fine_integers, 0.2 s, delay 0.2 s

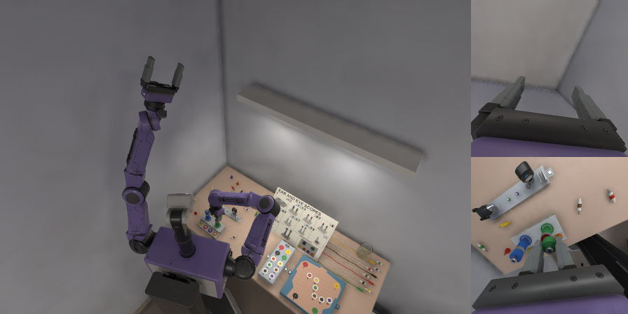R 415 0 145, 0 0 -100, -66 -75 0, 26. L 341 89 1160, 36 -32 87, 69 -54 -48, 94. Base. Camera -369 -332 1577, 66 18 -73, 26 -97 -1
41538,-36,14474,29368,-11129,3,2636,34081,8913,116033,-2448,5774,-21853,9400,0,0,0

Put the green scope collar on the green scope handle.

41709,855,13806,29660,-10339,4,142,34068,8861,116036,-2446,5782,-21853,9400,15,0,2
